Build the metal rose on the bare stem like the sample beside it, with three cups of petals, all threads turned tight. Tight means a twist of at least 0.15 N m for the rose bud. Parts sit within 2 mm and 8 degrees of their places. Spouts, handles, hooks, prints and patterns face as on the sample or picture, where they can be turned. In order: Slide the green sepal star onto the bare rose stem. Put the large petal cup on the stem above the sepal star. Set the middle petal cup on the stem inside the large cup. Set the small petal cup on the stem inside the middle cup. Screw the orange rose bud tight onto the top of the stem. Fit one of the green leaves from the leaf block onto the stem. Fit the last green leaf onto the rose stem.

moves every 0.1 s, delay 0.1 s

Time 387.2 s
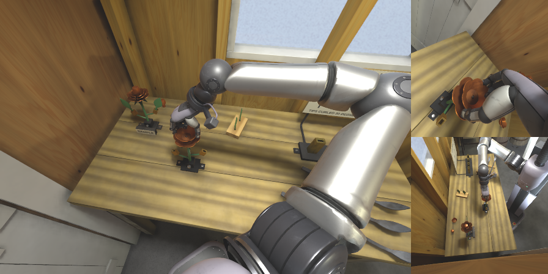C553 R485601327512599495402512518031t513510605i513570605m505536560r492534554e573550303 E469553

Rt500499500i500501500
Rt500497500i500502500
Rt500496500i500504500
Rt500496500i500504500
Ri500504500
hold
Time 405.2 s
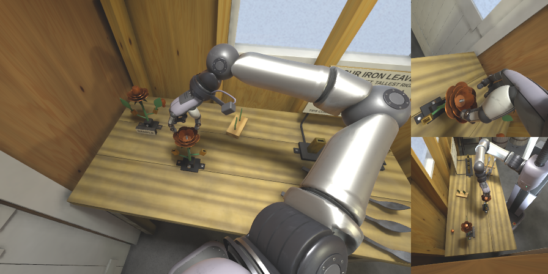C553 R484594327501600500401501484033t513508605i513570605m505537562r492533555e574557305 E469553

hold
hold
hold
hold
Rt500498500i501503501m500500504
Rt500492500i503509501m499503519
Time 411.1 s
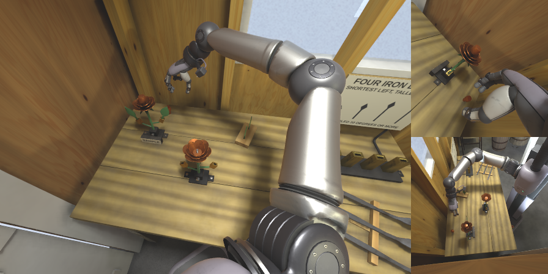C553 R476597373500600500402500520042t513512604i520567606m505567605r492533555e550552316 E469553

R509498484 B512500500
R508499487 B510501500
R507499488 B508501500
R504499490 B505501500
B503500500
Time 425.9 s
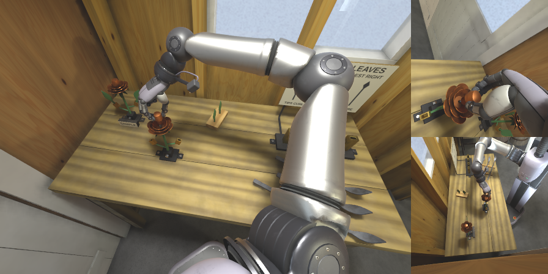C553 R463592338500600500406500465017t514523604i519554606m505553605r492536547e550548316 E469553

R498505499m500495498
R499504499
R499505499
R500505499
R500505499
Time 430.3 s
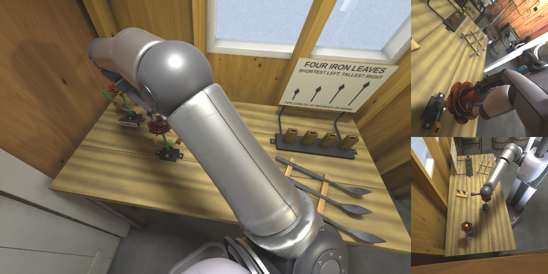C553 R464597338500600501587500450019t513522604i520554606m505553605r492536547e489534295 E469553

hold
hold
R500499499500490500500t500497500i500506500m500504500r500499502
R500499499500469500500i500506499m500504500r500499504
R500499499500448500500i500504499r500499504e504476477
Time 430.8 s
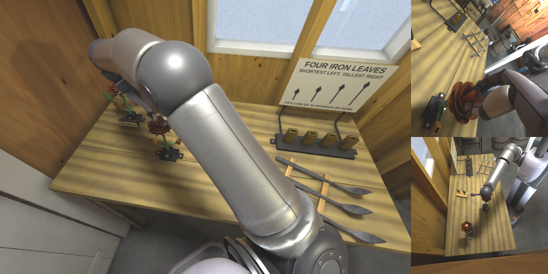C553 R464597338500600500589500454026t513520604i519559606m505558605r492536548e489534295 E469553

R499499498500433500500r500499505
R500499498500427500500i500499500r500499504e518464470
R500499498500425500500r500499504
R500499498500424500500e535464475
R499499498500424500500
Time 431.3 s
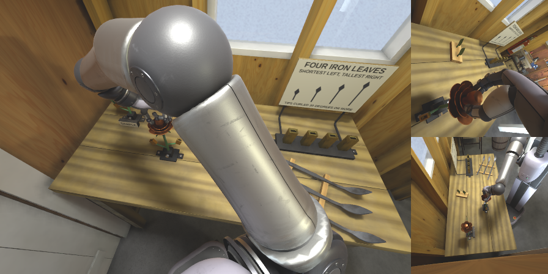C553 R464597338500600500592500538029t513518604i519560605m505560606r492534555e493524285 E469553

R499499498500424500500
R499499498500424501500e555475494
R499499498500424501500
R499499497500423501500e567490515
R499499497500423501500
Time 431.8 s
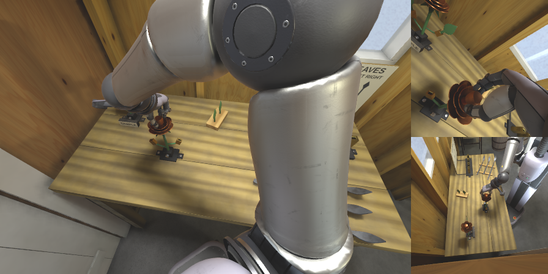C553 R464597339500600499517501599029t513518604i519560605m505560606r492534555e511513280 E469553

R499499497501424501500e581516541
R499499498501425501500
R499500499501428501500e584558563
R499499501501431502500
R501499502501433502500
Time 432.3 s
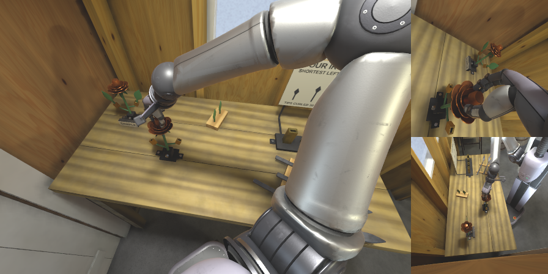C553 R463597337501600499426502568029t513518604i519560605m505560606r492534555e540519295 E469553

R502498502501434502500
R502498502501432502500
R501498501501428502500
R500499500500425502500
R500499499500423502500
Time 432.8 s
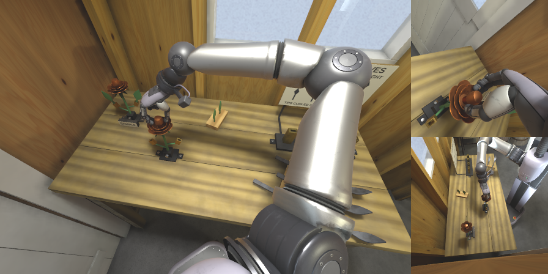C553 R463597338502600500401502485029t513518604i519560605m505560606r492534555e553545313 E469553

R499499498500423502500e448523521
R499498498499423502500
R499499498499423502500
R499499498499425501500
R499499498499442501500
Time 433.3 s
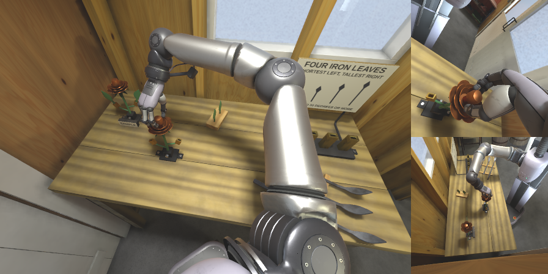C553 R463597338500600501460501408029t513518604i519560605m505560606r492534555e534553321 E469553

R499499498499464500500
hold
Rt500502500i500498500m500497500
Rt500505500i500496500m500496500
R500499499501499500500t500502500i500499500m500498500
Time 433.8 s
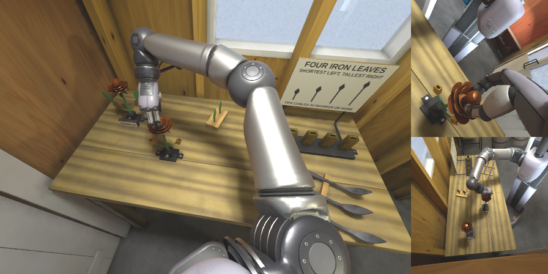C553 R463597338500600499500499400027t513519604i519559605m505558606r492534555e521555321 E469553

Rt501512498i500495499m500494498r500500499
Rt500501500i500499500m500498500r500500501
R500499498t501510497i500495499m500494498r500500499
R500499498500502500500t501517494i499492498m499491496r500500497
R500499498500518500500t503527489i499487496m499486494r500500497
R500499498500540500500t503529487i498486495m499486493r500500498
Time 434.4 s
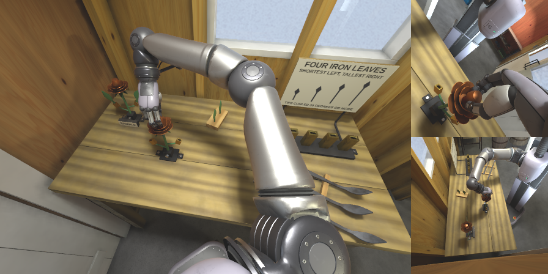C553 R463597338500600500501500400018t513524604i520555605m505555605r492534554e521555321 E469553

R500498498500559500500t503530487i498485495m500485493r500500498e554495500
R500498498500570500500m500484493r500500498
R499498498499574500500r500500498
R499499498499576500500r500500498
R499499498499576500500e555484480
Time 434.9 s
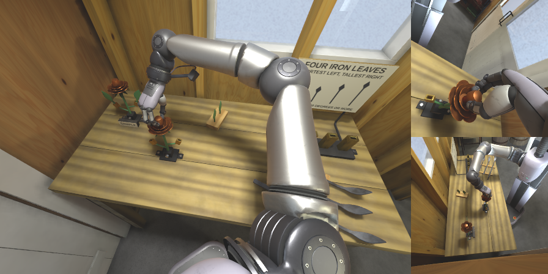C553 R463597338501600501445501417016t513525604i520554605m506554605r492534551e539552320 E469553

R499499498499576501500t504528488i497487496m498485494r500501498
R499499498500573501500
R498499498500570502500t504526489i498488496m499486494
R498499498500568502500r500501499e488434459
R498500498499567502500t503525490
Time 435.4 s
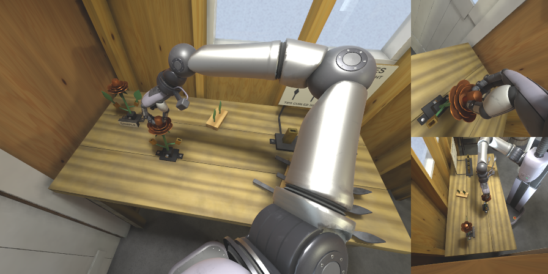C553 R463597338502600501401502510016t513525604i520554605m505554605r492535548e554542311 E469553

R499499498499567501500t503525490i498489496m499487495
R499499499500570500500t504524490
R500499499501573500500e413447432
R500500500501576500500
R500500500502577500500
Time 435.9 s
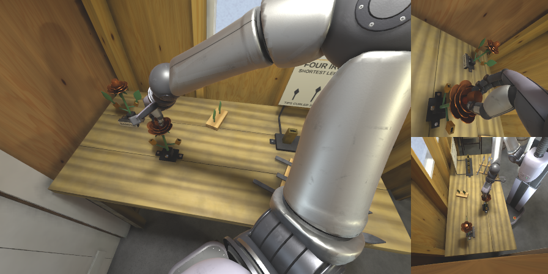C553 R463597337501600498438502578016t511525604i520554605m505554605r492536547e533515289 E469553

R500500500501577499500e426502471
R499500499501577499500
R499500499501577499500e441520497
R499500499500576499500e449526509
R499500498500576499500e456531519
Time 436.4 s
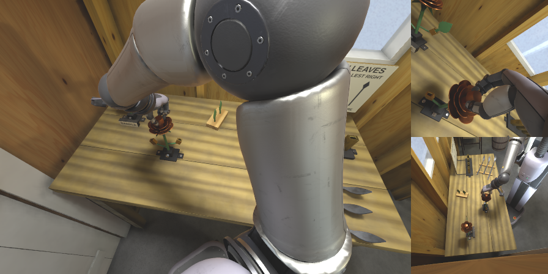C553 R464597339500600500543500590017t514524604i520554605m505553605r492536547e506514278 E469553

R499500498499576499500
R499500498499576499500
R499500499499576500500e476538532
R499500499499575500500
R499499499499569499500
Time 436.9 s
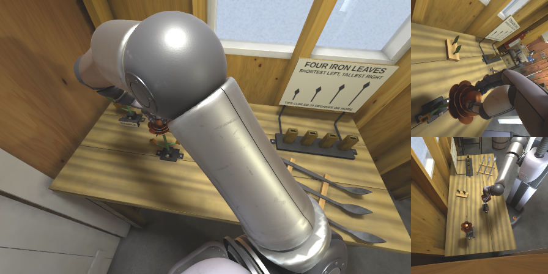C553 R464597338500600500599500511016t514524604i520554605m505553605r492536547e491526286 E469553

R499499499499548499500
R499499499499527499500
hold
R500499499500504500500
Rt501524491m500489495
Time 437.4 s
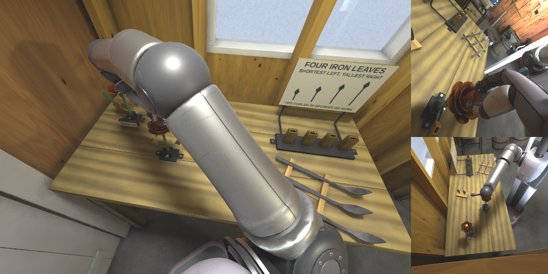C553 R463597338500600500588500452016t514524604i520554605m505553605r492536547e489535294 E469553

hold
Rt501516495i499493498m500492497
Rt500504499i500498499m499498499
Rt500499500i500501500m499501500
Rt500498500i500502500m500502500
R500500499500493500500t500499500i500501500m500501500
R500500498500473500500t500499500i500502500m500501500e502489489
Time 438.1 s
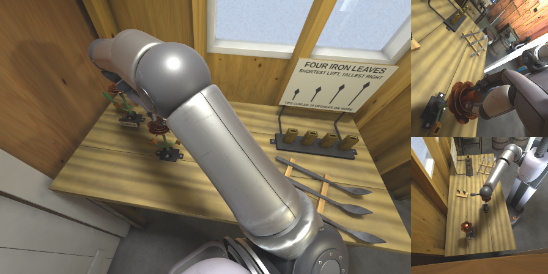C553 R463597338500600500587500451021t514522604i520556605m505555606r492536547e489535294 E469553

R500500498501452501500t500496500i500504500m500505500r500499502
R500499498501436501500r500499504
R500498498500428500500t499497500r500498505e520465474
R500498498500425499500t499499500r500499505e531464479
R500499499500424500500r500500504
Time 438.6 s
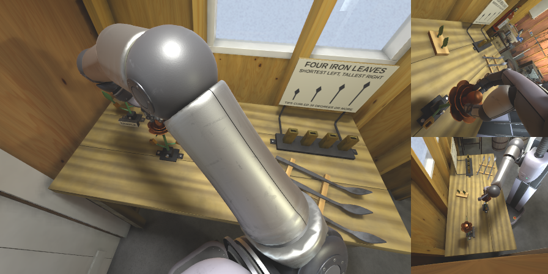C553 R464597338499600500600501506029t513518604i520560605m505560606r492534551e491527287 E469553

R499499499501424500500e544467485
R499499498501424501500
R498499497501424500500r500500501
R498499497500424500500e560482502
R499499497500424500500
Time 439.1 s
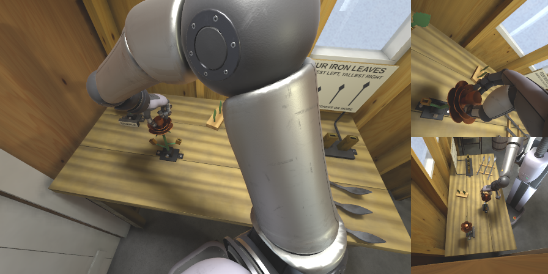C553 R464597339500600500549500587030t513518604i520560605m505561606r492534555e507515282 E469553

R499499498500424501500
R499499498500424501500
R499499498500425501500
R499499498501427501500
R499499500501430501500
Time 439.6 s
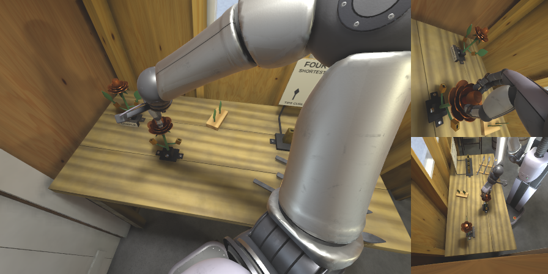C553 R463597338501600498452502588030t513518604i520560605m505561606r492534555e534515291 E469553

R500499502501433502500
R501499502501434502500
R502499502501432502500
R502498501501428502500
R501498500501425502500
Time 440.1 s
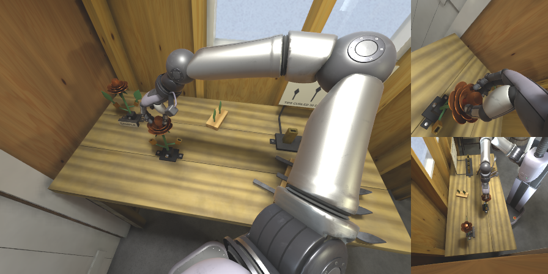C553 R463597337502600499402502517030t513518604i520560605m505561606r492534555e553540310 E469553

R500498500500424502500
R499499499500423503500
R498499498499423502500e441519517
R498499498499423502500
R499499498499423501500
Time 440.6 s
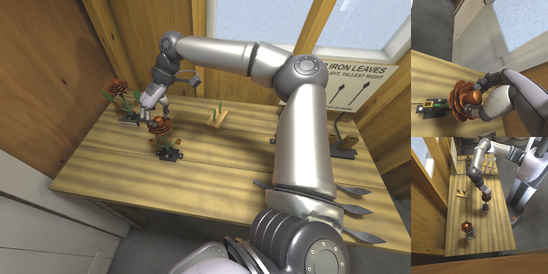C553 R463597338501600501431501427030t513518604i520560605m505561606r492534555e540552319 E469553

R499499498499437501500
R500499497499459500500
hold
Rm500499499
Rt500505500i500496500m500495499
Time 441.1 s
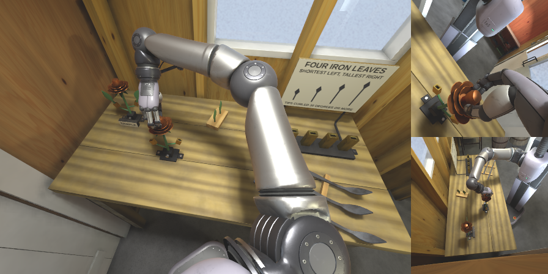C553 R463597338500600500499500400030t513518604i520560605m505561606r492534555e522555321 E469553

Rm500495500
Ri500496500
R499499499t500504499i500499500m500499500
Rt501513497i499495499m500495498r500500498
Rt501517495i499493498m500493497
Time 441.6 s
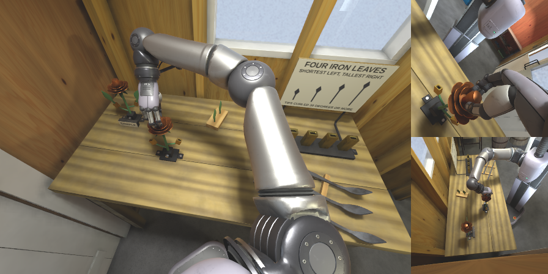C553 R463597338500600500501500400020t513523604i520556605m505556605r492534555e521555321 E469553

R499499498500513500500t503525490i498488496m500489495r500500497
R500499498501534500500t503528488i498487496m500487494
R500498498501553500500t503529487i498485495m499485494r500500498e549496501
R500498498500565500500t503529487r500500498
R500498498499570500500r500500498
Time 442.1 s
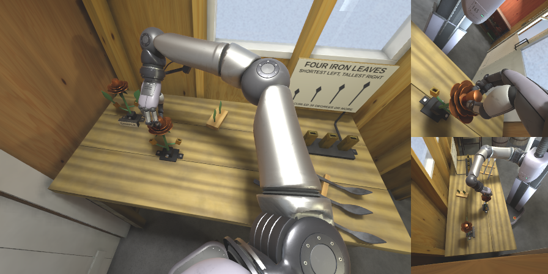C553 R463597338500600501467501406016t513525604i520554605m504554604r492534552e528554321 E469553

R499498498499572500500r500500498
R499499498499572500500
R499499498499572501500r500500498
R498499498500571501500e536474476
R498499498500570502500
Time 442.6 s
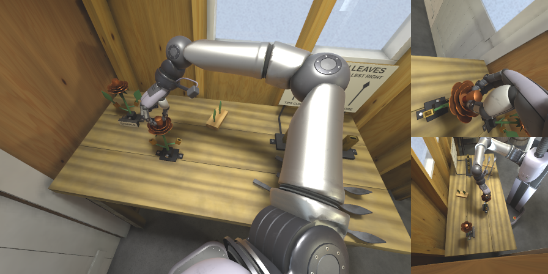C553 R464597338502600501404502472016t513526604i520554605m504554605r492534549e549549316 E469553

R497499498500569502500t503528487m501487494r500501499
R497499498499567502500e478429455
R498499498499567501500
R498499499500568501500t504528488i498487496r499501499e430421433
R499499500500571500500
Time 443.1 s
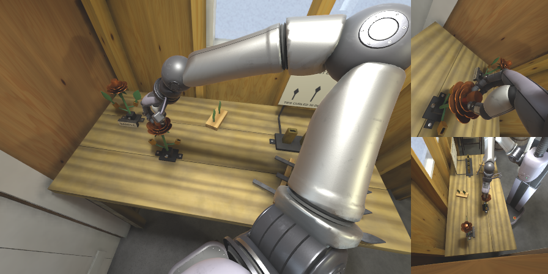C553 R462597337501600500413501550016t511525604i520553605m505554605r492535548e548528302 E469553

R500499500501573500500t507526489i498489496
R500499500501565500500t508525490m500487495
R500499500502546500500t507524490
Ri497489496m499488495
Rt505524490e489500496
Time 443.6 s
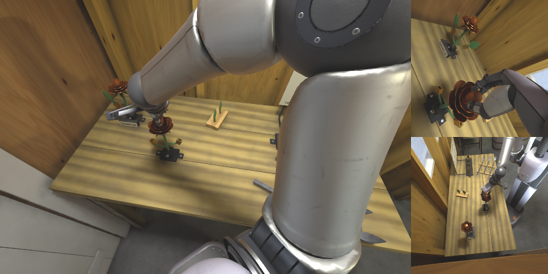C553 R464597338500600499485501599016t512525604i521554605m505555605r491536547e521511281 E469553

hold
Rt504525489i498487495
hold
hold
R499499500500521500500t504526489m501488495
